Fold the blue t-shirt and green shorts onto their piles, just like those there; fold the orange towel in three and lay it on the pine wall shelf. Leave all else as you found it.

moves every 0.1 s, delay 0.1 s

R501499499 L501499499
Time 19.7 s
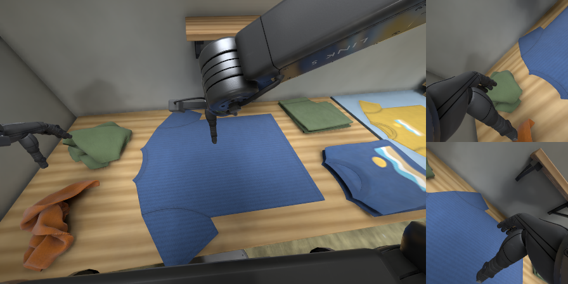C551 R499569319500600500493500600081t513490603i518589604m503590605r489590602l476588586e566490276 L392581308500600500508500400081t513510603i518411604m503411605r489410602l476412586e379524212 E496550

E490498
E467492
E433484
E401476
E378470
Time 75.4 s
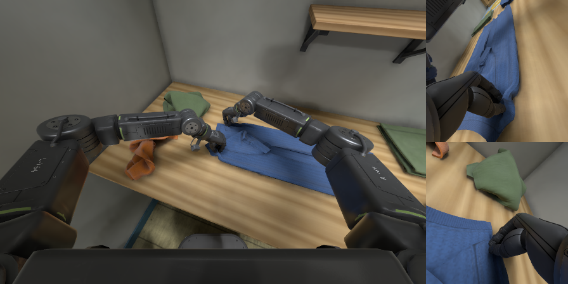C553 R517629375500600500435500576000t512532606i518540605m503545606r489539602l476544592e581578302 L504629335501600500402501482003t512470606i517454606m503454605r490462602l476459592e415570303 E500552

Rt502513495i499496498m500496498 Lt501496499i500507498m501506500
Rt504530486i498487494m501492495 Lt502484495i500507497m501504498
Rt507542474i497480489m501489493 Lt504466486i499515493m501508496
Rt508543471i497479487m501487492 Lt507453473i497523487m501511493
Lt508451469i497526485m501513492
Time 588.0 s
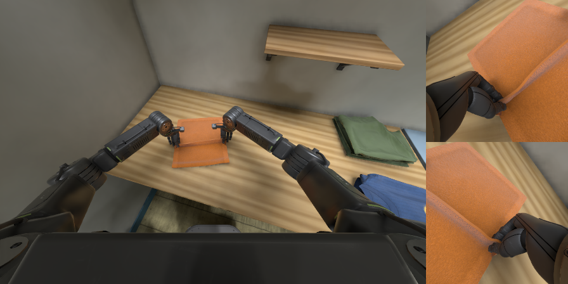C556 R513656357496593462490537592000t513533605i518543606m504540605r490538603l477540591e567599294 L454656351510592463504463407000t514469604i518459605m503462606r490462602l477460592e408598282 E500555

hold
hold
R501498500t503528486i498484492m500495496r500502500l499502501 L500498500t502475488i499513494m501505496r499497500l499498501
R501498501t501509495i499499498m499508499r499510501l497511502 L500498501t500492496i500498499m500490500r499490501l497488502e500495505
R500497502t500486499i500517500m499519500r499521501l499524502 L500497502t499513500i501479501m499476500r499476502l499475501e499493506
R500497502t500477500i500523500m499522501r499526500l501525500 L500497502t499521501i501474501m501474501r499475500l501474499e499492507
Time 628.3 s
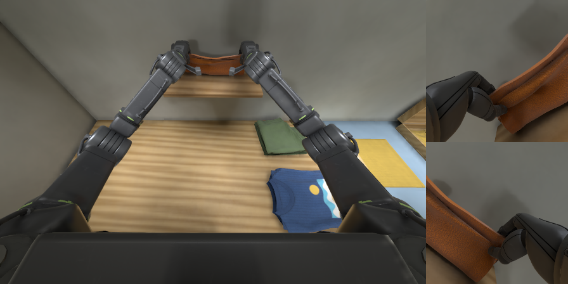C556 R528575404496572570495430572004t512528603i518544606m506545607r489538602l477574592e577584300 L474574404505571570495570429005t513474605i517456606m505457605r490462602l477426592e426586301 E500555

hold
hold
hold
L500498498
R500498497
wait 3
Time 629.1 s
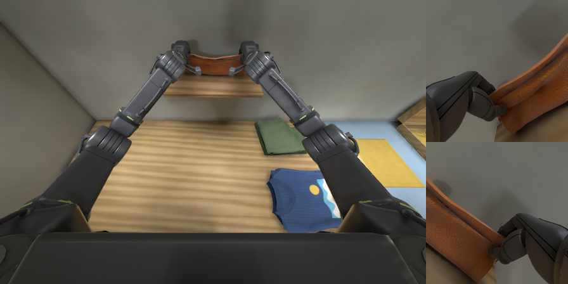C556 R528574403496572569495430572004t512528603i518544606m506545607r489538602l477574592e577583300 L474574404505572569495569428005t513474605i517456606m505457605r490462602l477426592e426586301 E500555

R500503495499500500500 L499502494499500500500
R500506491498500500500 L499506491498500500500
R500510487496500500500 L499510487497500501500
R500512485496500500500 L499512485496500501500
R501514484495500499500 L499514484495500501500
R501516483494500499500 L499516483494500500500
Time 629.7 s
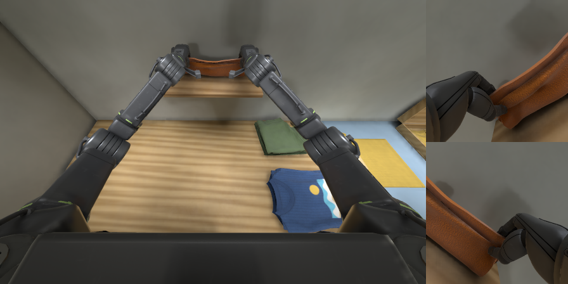C556 R528577400496574567495433574004t512528603i518544606m506545607r489538602l477574592e579585299 L474577400504574567495567426005t513474605i517456606m505457605r490462602l477426592e424587299 E500555

R501516483493500499500 L499517483493500500500
R500517484493500500500 L499517484492500500500
R501517485492501500500 L499516485492500501500
R501515486492501500500 L499515486492499501500
R501513487492501499500 L499513487492499501500
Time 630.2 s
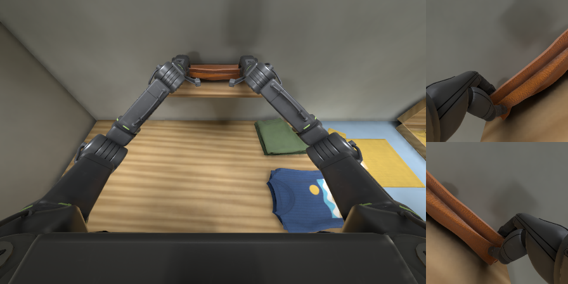C556 R529585394496580560495440580004t512528603i518544606m506545607r489538602l477574592e581588296 L473585394504580560494560420005t513474605i517456606m505457605r490462602l477426592e422590297 E500555

R501512488493501499500 L499512489493499500500
R500511490493501499500 L499511491493499500500
R500509493e501497501 L499509492495499500500
R500505495496500500500e501497501
L499502497498500501500
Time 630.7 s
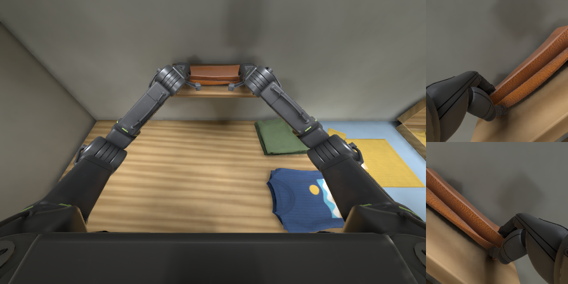C556 R529590389498586552496448586004t512527604i519543606m506544607r489538602l477574592e582589295 L473590390503586551495552414005t513474605i517457606m505458605r490462602l477426592e421592296 E500555

hold
hold
hold
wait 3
R501501498t503527488 L499500498t503469486i498518492r500502499
R501500497t502516494i498492497m498496497r499508502l500501500 L499499497t501480493i500507497m499499499r499494501l499499500
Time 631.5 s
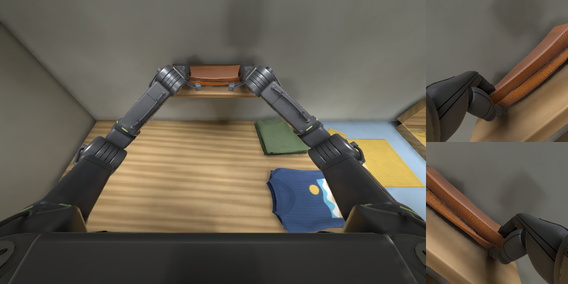C556 R529591389497586550496450586004t512527604i519543606m506544607r489539602l477574592e582588296 L473591389503586550495550414005t513474605i517457606m505458605r490462602l477426592e421591296 E500555

R501499496t501497500i499511501m498513500r498521502l500496500 L499499496t500500499i500487501m499484501r498479502l500504500
R501498496t500485501i499521500m498521500r499527501 L499498496t499513499i500477500m499481500r499471501
R501497496t501483501i500523499m499518499r499520499l502493500 L499497496t499516499i499478499m499478499r500478500l501506500
R500496496t500485500i500518497m499514498r500512499l500500499 L500496496t499515500i499482497r501488498l500501499
R500496495i500507499m500506499r501505499l500502499 L500496495t499507500i499493499m500493500r501495498
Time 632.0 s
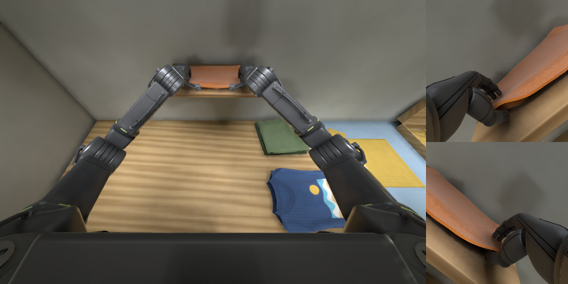C556 R529590388497587550496450587035t513516604i517564606m503564606r488564603l477567593e583588295 L473590388502587550495550414037t513485604i518436606m503435605r488435603l477431592e421592295 E500555

R500496495t500493500r502503499l499503499 L500496495t500504501m500499501r501498499
R500496495t500495500l500501499 L500496495i500501501l500499500
R500496495i500499500 L500496495t500501500
R500496495t500501500 L500496495t500499500
R500496495t500502500 L500496495
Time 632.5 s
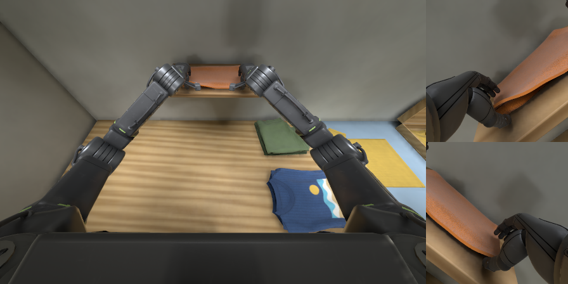C556 R529589386497587550496450587047t513508604i517568605m503568605r490568602l477570592e584588295 L473589387502587550495550414046t513490605i517432606m503432606r490432602l476430591e420591295 E500555

Rt500503500 L500496495
R500496496 L499496496
R500496495 L499496496
R500495494 L499496495
R499493491 L500493491e496497500
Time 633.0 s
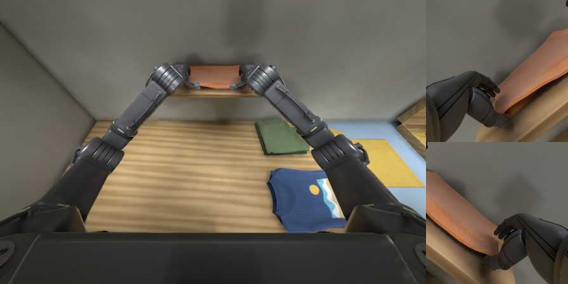C556 R529587385497587550496450586044t513511604i517568605m503568605r490568602l477570592e584588295 L473587385502587550495550413045t513489605i517432606m503432606r490432602l477430592e420591295 E500555

R499490487 L501490487e495496500
R499487483 L500487483
R501485480 L500485480
R503484479502499500500 L497484478502501500500
R505483478503499500500 L495483477503501499500
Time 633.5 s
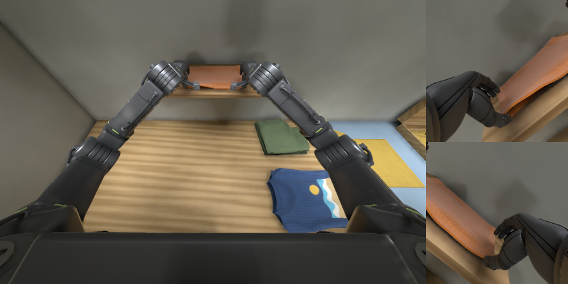C556 R529583379497587550496450586044t513511604i517568605m503568605r490568602l477570592e586587294 L473583380503586550495550414045t513489605i517432606m503432606r490432602l477430592e417590295 E500555

R508484478504498500500 L491483477504502499500
R512484478505498500500 L487484478505502499500
R516485479505497500500 L484485480505503500500
R518486481505497501500 L481487482505503500500
R519488483504498501500e523494485 L481488484504502500500
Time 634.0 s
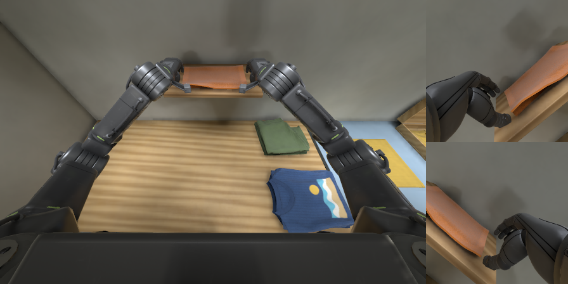C556 R533577372496583555494445583044t513511604i517568605m503568605r490568602l477570592e593587290 L469577372505583555493555417045t513489605i517432606m503432606r490432602l477430592e411591291 E500555

R518490486503499500500 L483491486503502500500
R512493490502499500500 L488493491502501500500
hold
R502499498
hold
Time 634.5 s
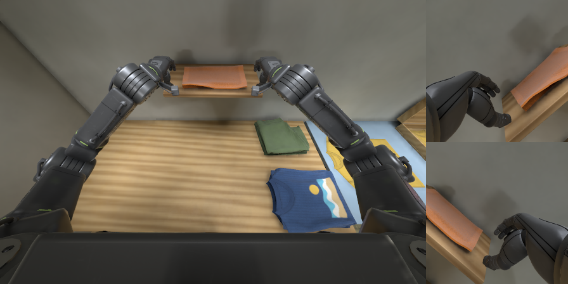C556 R539573367494581558492441581044t513511604i517568605m503568605r490568602l477570592e601585285 L463573368506581558491559420045t513489605i517432606m503432606r490432602l477430592e404590287 E500555

hold
hold
B496500500
B485500500
B470500500
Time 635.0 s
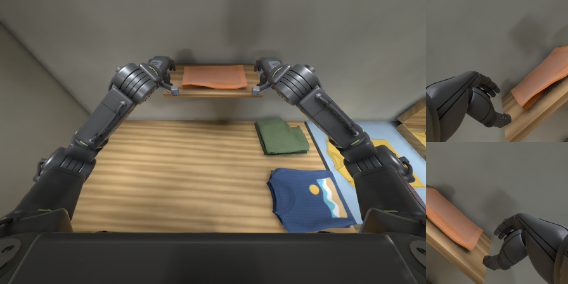C556 R539574367494581558492442581044t513511604i517568605m503568605r490568602l477570592e601585284 L463573367506581558491559419045t513489605i517432606m503432606r490432602l477430592e404590286 E500555

B456500500
B446500500
B442501500
L500499497 B443501499
B450500499
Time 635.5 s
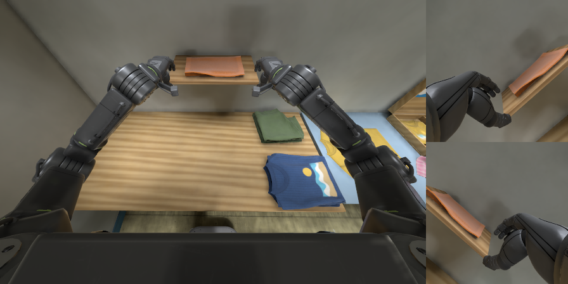C556 R539573367494581559492441580044t513511604i517568605m503568605r490568602l477570592e601585289 L463572367506581559491559420045t513489605i517432606m503432606r490432602l477430592e403590290 E500555

B462500500
B478500500
hold
hold
hold
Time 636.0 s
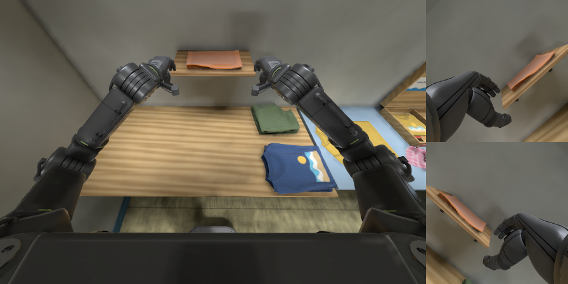C556 R539573368494581559492441580044t513511604i517568605m503568605r490568602l477570592e600585287 L463573369506581559491559420045t513489605i517432606m503432606r490432602l477430592e404590289 E500555

hold
hold
hold
hold
hold
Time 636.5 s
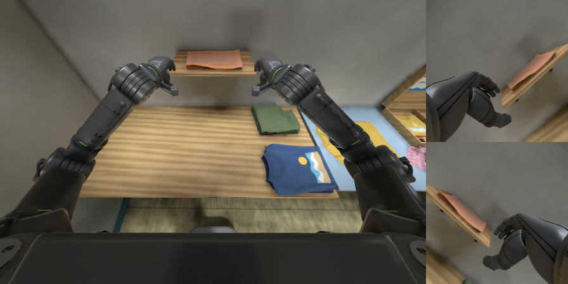C556 R539573367494581559492441580044t513511604i517568605m503568605r490568602l477570592e601585285 L463573367506581559491559420045t513489605i517432606m503432606r490432602l477430592e404590287 E500555

L500501502
hold
hold
hold
hold
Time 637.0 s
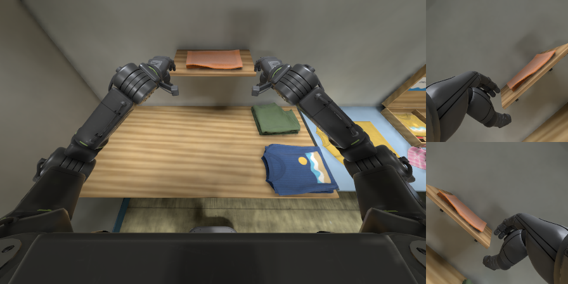C556 R539573367494581558492441581044t513511604i517568605m503568605r490568602l477570592e601585284 L463573367506581558491559420045t513489605i517432606m503432606r490432602l477430592e404590286 E500555

hold
hold
hold
hold
hold
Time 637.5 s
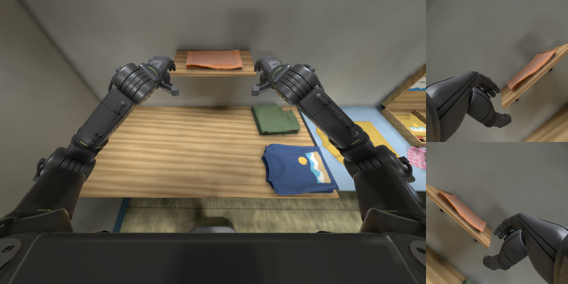C556 R539573367494581558492441581044t513511604i517568605m503568605r490568602l477570592e601585285 L463573368506581558491559420045t513489605i517432606m503432606r490432602l477430592e404590286 E500555

hold
hold
hold
hold
hold
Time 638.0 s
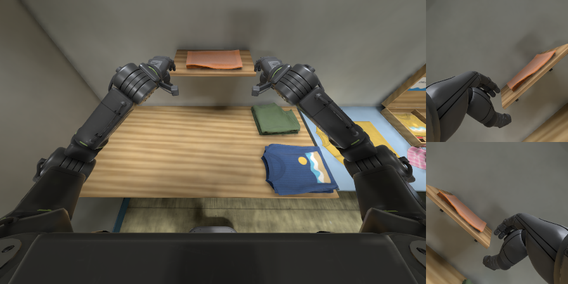C556 R539573367494581558492441581044t513511604i517568605m503568605r490568602l477570592e601585285 L463573368506581558491559420045t513489605i517432606m503432606r490432602l477430592e404590286 E500555

hold
hold
hold
hold
hold
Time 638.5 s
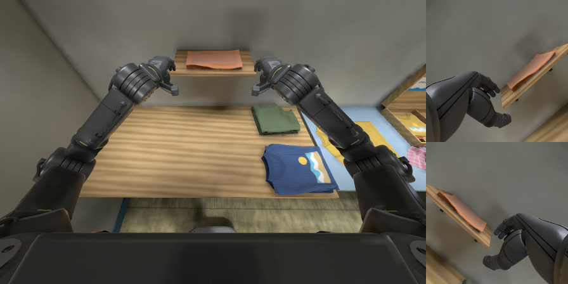C556 R539573367494581558492441581044t513511604i517568605m503568605r490568602l477570592e601585285 L463573368506581558491559420045t513489605i517432606m503432606r490432602l477430592e404590286 E500555

done
